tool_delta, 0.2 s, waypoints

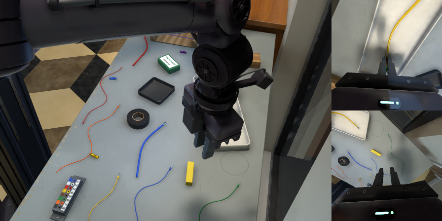R 73 498 395, -4 100 4, 46 5 -89, 19. L 145 682 749, 0 100 0, -93 0 -37, 4. Base. Camera 699, 0 71 70, 100 0 0

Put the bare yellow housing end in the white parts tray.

L500500500500500500515 B500500500
